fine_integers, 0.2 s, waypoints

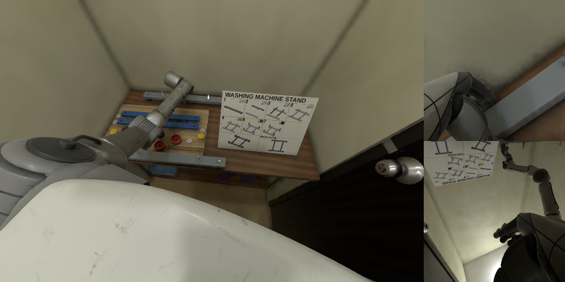R 80 -290 192, 44 -35 82, 52 85 9, 104, tips 9 -10 133, 25 112 135, 7 113 135, -11 113 131. L 755 468 35, -1 1 -100, -96 -28 1, 57, tips 13 -14 134, 25 -88 136, 7 -87 136, -11 -87 131. Base. Camera 116 27 718, 49 20 -85, 38 -93 0
8047,-29030,19195,2446,5590,-5006,10370,875,-1006,13304,2488,11235,13488,650,11276,13531,-1136,11319,13131,75463,46765,3480,-25076,18884,207,5738,1254,-1385,13415,2488,-8777,13580,701,-8708,13586,-1149,-8706,13138,0,0,0

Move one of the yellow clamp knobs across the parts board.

8026,-28969,19230,2446,5578,-5005,10370,876,-993,13308,2491,11221,13493,654,11266,13535,-1140,11305,13136,75454,46781,3593,-25083,18888,213,5492,1285,-1465,13400,2488,-8589,13530,701,-8645,13487,-1099,-8637,13139,37,-18,-6
